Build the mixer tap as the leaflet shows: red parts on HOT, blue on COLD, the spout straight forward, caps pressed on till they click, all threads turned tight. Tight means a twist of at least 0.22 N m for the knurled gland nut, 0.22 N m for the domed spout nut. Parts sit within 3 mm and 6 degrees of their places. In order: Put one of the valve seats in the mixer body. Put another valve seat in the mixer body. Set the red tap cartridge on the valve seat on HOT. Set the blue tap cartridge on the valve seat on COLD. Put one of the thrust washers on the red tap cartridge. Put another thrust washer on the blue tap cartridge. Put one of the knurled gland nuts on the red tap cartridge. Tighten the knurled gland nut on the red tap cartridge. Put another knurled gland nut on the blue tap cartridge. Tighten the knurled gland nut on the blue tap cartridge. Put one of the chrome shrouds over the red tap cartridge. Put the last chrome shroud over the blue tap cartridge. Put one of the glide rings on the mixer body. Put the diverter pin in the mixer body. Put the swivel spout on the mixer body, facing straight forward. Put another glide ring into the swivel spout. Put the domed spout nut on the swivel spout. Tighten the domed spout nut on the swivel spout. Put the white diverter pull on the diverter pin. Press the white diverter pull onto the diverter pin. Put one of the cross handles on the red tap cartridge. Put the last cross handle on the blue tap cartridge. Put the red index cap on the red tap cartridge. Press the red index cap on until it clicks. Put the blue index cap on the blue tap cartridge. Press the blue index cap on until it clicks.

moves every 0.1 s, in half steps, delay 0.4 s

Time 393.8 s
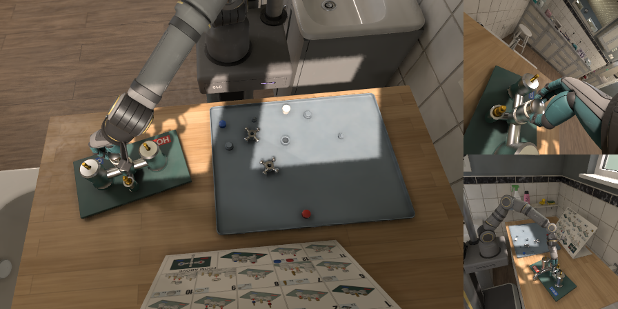C566 R425658324500600499403500524025t508520604i521557605m505559605e496585379

R500500502500512500500t513534485
R500498502500498500500
Rt515534485i497485495m499482492
hold
hold
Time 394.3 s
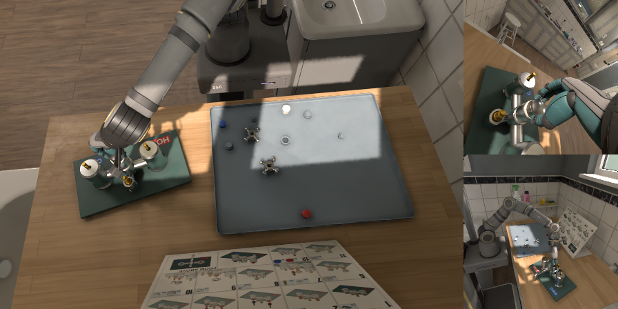C566 R425658324500600499407500537025t506521604i521557605m506559605e496587376

hold
Rt511525492i497489497m499487496
Rt503508499i499497499m500496499
Rt500499500i500501500m500501500
R500500500t500499500i500501500m500501500
Rt500499500i500502500m500502500
Rt501499500i500502500m500502500
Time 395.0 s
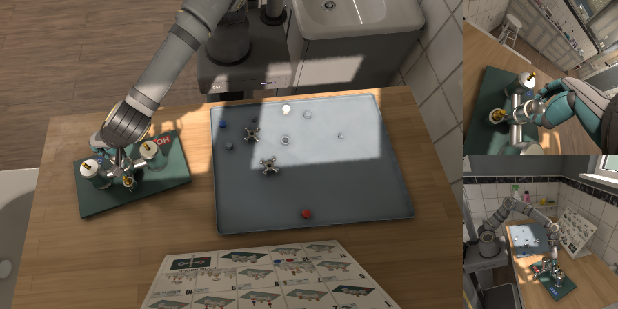C566 R425658324500600499406500534025t509520604i521557605m506559605e496586377

Rt502493500i500506500m500506500
Rt504491499i499509500m500508499
Rt503494500i499507500m499505500
Rt503498500i499503500m499501500
R500488500
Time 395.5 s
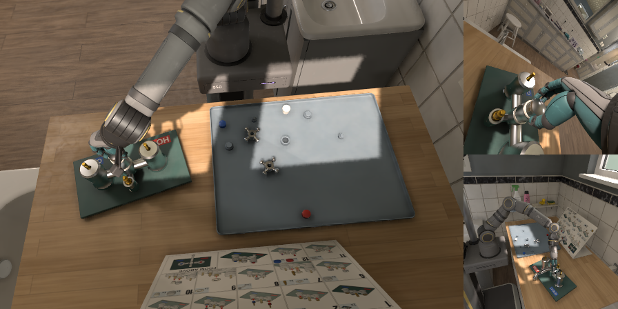C566 R425658324500600499406500535033t508516604i522561605m506563606e496587377

R500468500500498500500t501501500
R515450495500494500500
R542440487500486500500
R574456480500482500500t500505500i500495500m500495500
R598488473500478500500
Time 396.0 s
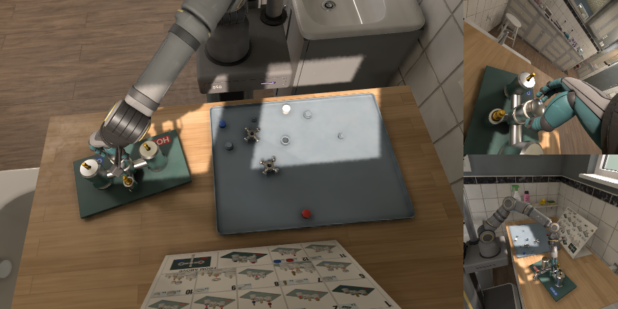C566 R425656324500600499406500535044t512511604i520567605m505567605e496586377

R611518470500478500500t500505500i500495500m500495500
R618532467502476500500i499499500m500498499
R621534472500476500500t501514498i499494499m500494498
R621536480500476500500t500501500i500499500m500499500
R622536495500478498500t501511498i500494499m500494499
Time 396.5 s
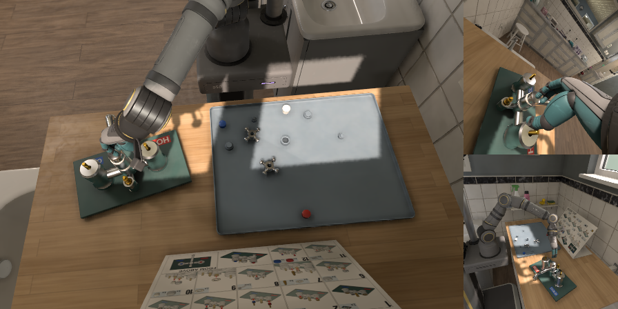C566 R441650319500600499402500522035t512515604i520563605m505562605e502581384

R621536509500478498500t500495501i500502501m500502501
R619532527500478498500
R613530544500478500500i500503501m500504501
R608528559502476500500
R601526572502476500500
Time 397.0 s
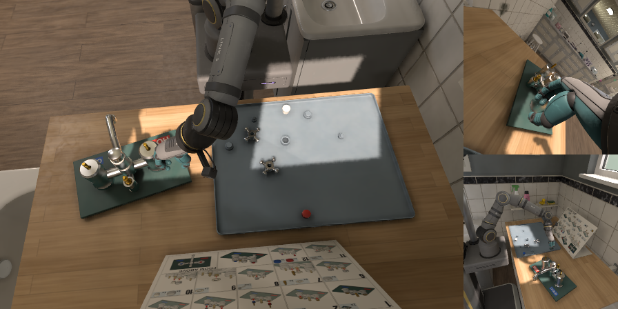C566 R469658316500600499400500504021t513524603i520558605m505557604e511580389

R595524581502476498500
R591522586500478498500
R589522588500478498500
R589520588502478500500
R589520588502478500500
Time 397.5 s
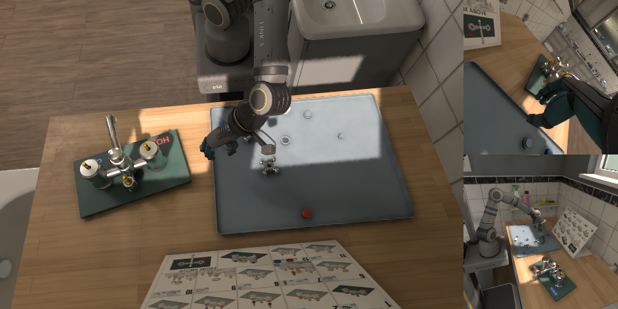C566 R493664329500600499401500486031t513518605i520561606m505561605e512575402

R589520588502478500500
R589522588502478498500
R589522588502478498500
R585520585502478498500
R582520582502478500500
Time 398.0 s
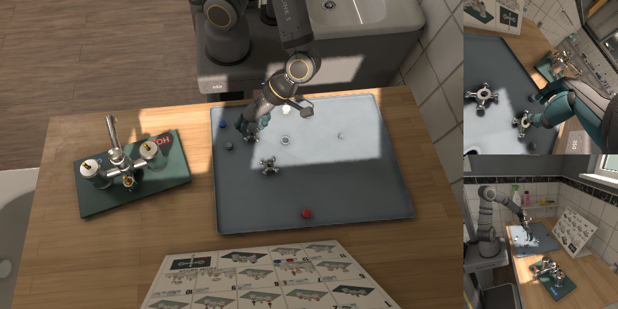C566 R514669349500600499405499468031t513518605i520561606m505561605e508571412

R567522568502482500500
R545528545502488498500
R523526524500492498500
R508516508
hold
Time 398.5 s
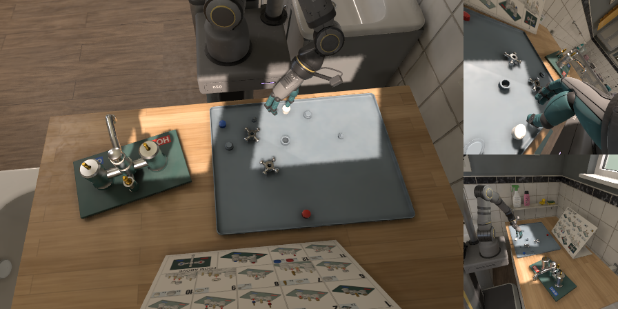C566 R533674368499600499412499453031t513518605i520561606m505561605e511571416

hold
hold
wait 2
R497500497
hold
hold
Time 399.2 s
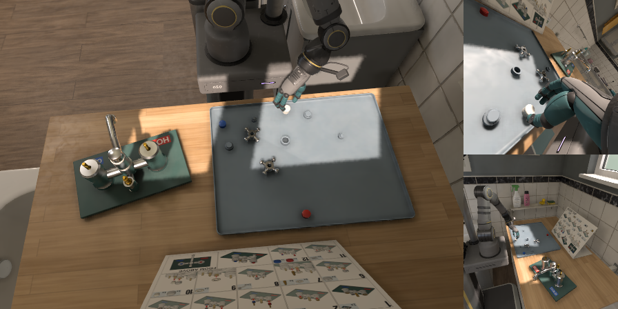C566 R536677371500600499414500450031t513518605i520561606m505561605e514572416

hold
R496510499
R494522499
R494532499
R497532497
R498522498
hold
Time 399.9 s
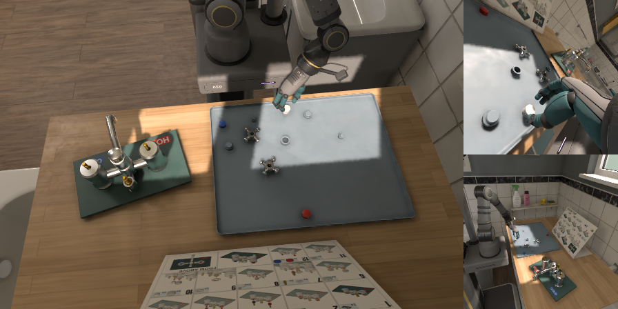C566 R535679370500600499414500450031t513518605i520561606m505561605e515573416

hold
Rt500503500i500496500m500497500
Rt500506500i500494500m500495500
Ri500494500
Rt500505500i500494500m500495500
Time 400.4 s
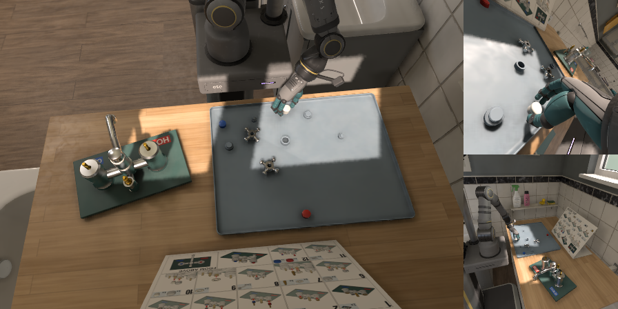C566 R535683370500600499414500450031t513518605i520561606m505561605e519574415

Rt500504500i500494500m500495500
Rt500499500i500498500m500495500
Rt500506499i500497499m500498499
R498500500t501513496i499495498m500496498
Rt502519494i499492497m500495497
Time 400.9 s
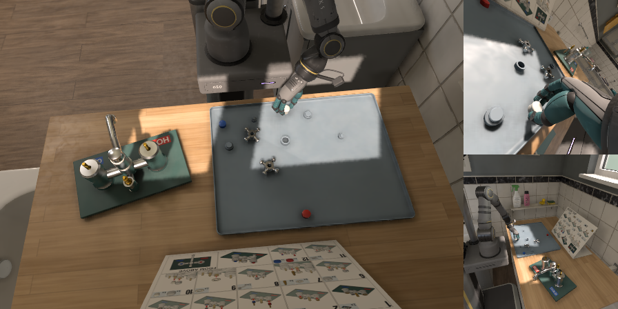C566 R535683370500600499414500450019t513523605i520554606m505555606e519574416

Rt502517494m500494497
Rt501517495i499491497m500492497
Rt501516495
hold
hold
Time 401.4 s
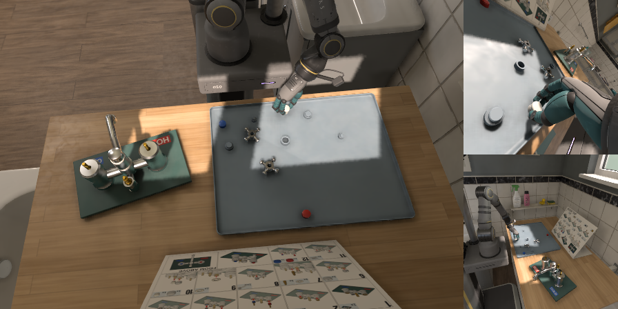C566 R535683370500600499414500450017t513525604i520553605m505555605e519574416

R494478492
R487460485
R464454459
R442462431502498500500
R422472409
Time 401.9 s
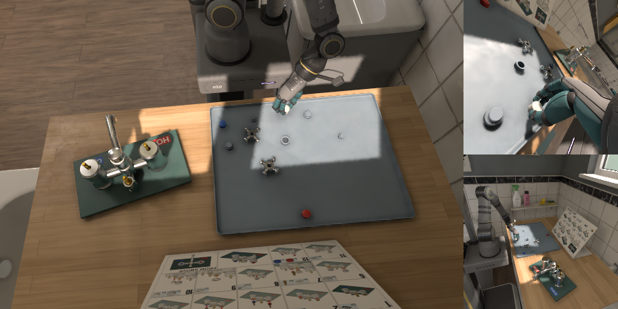C566 R535683370500600499414500450017t513525604i521553605m506555605e519574416

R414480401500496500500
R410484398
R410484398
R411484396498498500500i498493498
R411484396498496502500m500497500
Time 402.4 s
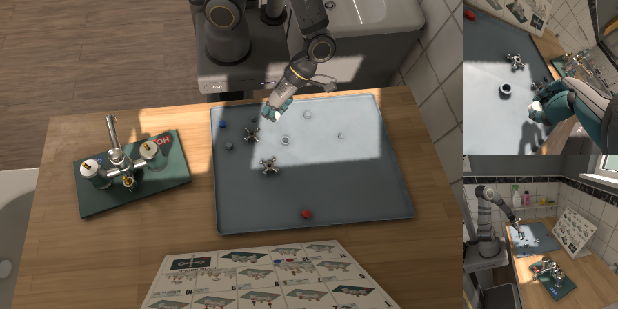C566 R523675356500600501414501449017t513525604i521553605m506555605e509571413

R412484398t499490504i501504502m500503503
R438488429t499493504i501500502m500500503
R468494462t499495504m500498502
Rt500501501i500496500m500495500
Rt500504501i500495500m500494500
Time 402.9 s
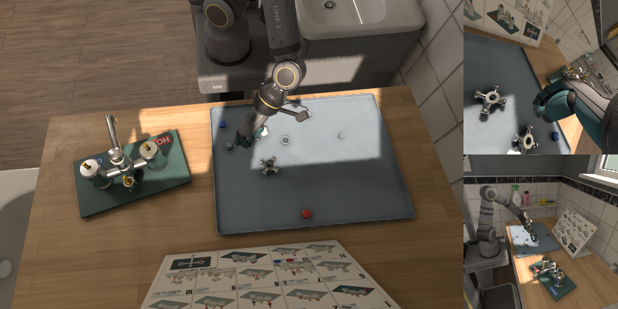C566 R503671333500600500415500447000t513537601i519546604m505547604e509572406

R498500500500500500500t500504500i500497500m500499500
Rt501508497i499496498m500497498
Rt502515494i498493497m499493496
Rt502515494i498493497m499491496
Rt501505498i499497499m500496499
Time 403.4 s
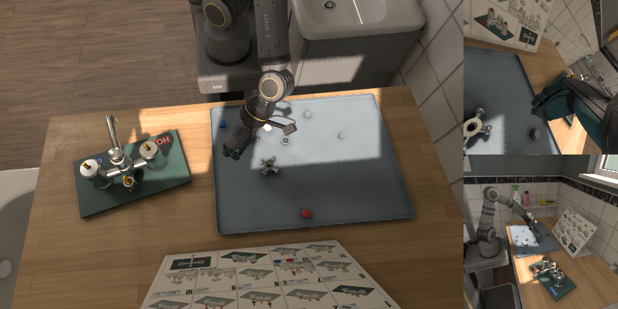C566 R499670329500600500416500446000t512534605i520543606m505543606e509573404

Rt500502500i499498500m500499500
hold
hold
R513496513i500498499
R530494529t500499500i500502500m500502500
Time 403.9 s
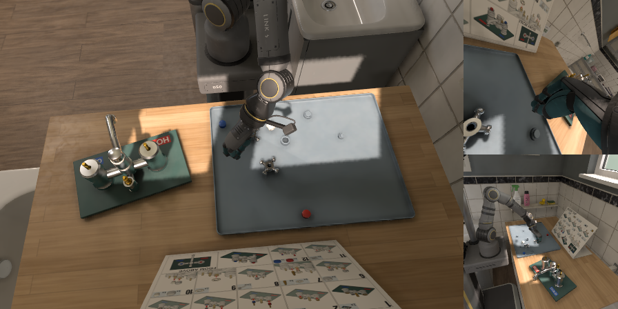C566 R499670329500600500416500446000t513536604i520543605m505542605e509573404

R554490553t500490500i501511500m501511500
R570488569500502500500t500483500i501516500m500518500
R582486582t500483500i500516500m500516500
R587486585
R588484590502504500500
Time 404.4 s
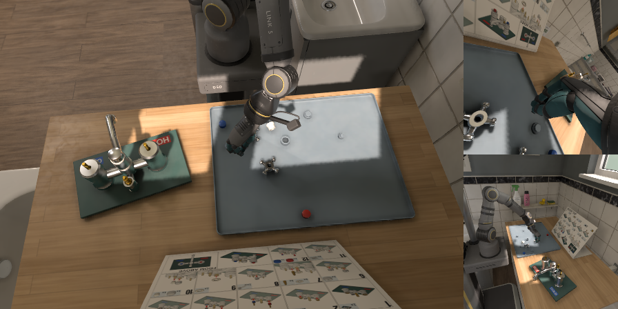C566 R504670333500600500416500446000t513534605i520545606m505545605e508572407

R589484588
R585486585
R578488579502502498500
R564490564
R547492546
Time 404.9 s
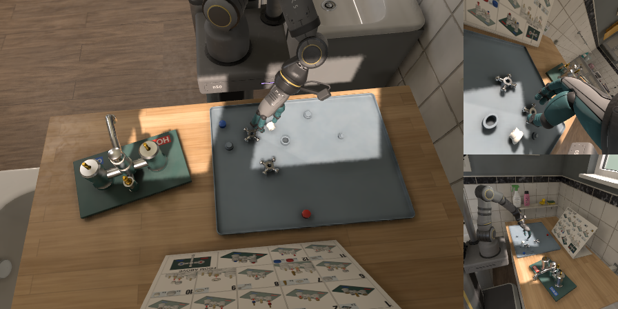C566 R523666352500600499414499448031t513518605i520561606m505561605e504570414

R527496527
R510498510
hold
hold
hold
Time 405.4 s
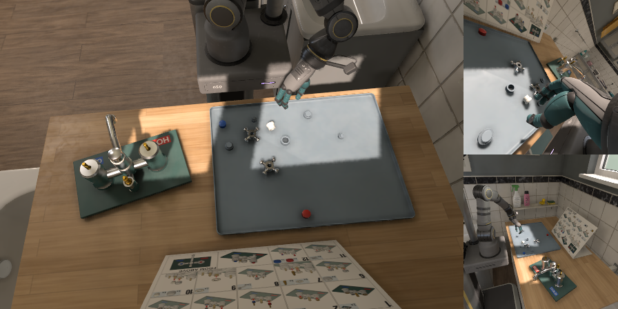C566 R536664365500600500414500449031t513517605i520561606m505561605e506570416

Rt500497501i500504501m500497498
Rt500489501i498513501m499486489
Rt500480500i496522500m499478474
Rt500477498i495523497m500480467
Rt500482498i494515497m501489472
hold
Rm501499493
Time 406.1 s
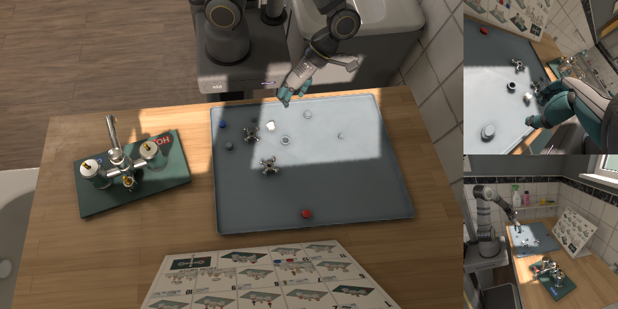C566 R537664366500600500414500449040t512508606i518574607m504547593e506570416

Rm500500496
Rt500499500m500501497
hold
hold
R497500497500502500500t500501500i500499500
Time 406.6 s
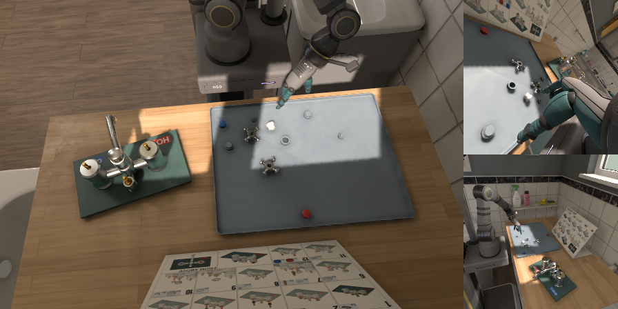C566 R537664366500600500414500449060t512490603i512588604m505536564e506570416

R484510488500504500500t500506501i500494501
R466524476500510500500t500512501i500489501
R448540459500520500500t500513501i500489500
R437550453500530500500i500493499
R446552459500530500500t500506499i500493499
R463546473500522500500t500504499i500489500
R482530488498512500500t500508500i500488500
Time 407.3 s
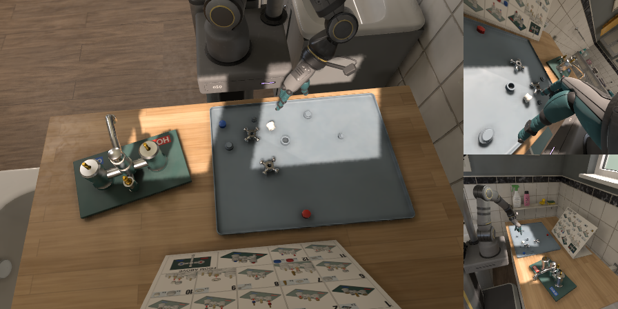C566 R534667363500600500412500452049t512496604i512578607m505537563e508571415

Rt500510500i500495500
Rt500509500i500496500
Rt500504500
Rt500501499i500493499m500500499
R498502498t500502500i500499500m500500499
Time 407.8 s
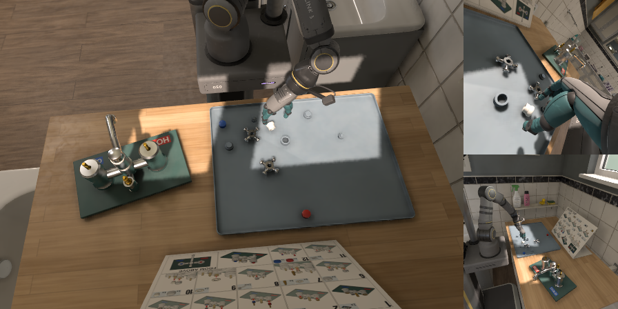C566 R525677357500600500405500468029t513509605i513563606m505537563e515573410

R495510497502492500500t500503499i500497499
R493522496502482500500t500509499i501493499m500500499
R490530498500476500500t500501500i501500500m500500501
R490528498500478500500t500500501i500503500
R494518499500486500500t500498501i499505501
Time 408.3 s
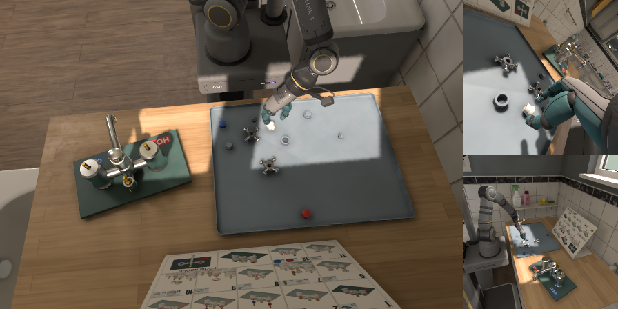C566 R525677357500600500405500468020t513515605i513559605m505537562e515573410

R497508497
hold
hold
hold
R498502500
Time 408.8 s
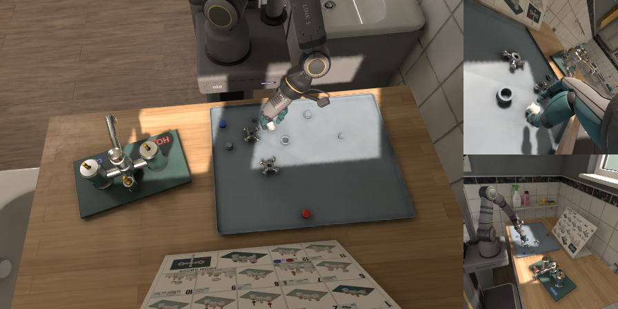C566 R523682356500600500411500455018t513518605i513560605m505537563e517574410

R498506500
R498508500
R498510500
R498508500
hold
R498502500
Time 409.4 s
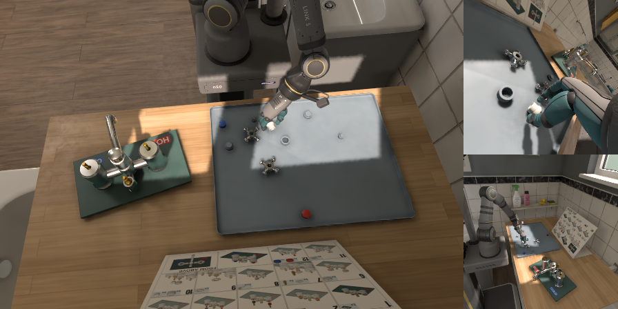C566 R523683356500600500411500455018t513518605i513560606m505537563e517575410

hold
Rt500508500i500494500
hold
Rt500507500i500493500
Rt500506500i501493500
Rt500502499i500497499
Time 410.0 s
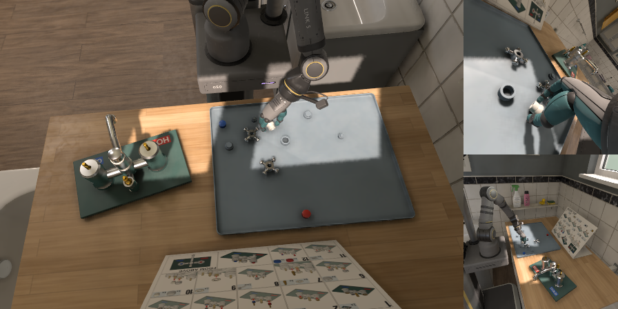C566 R523684356500600500411500455016t513519605i513559606m505537563e518575409

Rt500507498i501493498m500500499
Rt501513496i502488496m500500497
Rt502517495i503485495
Rt502516495m500500497
Rt502516495i502485495m500500497
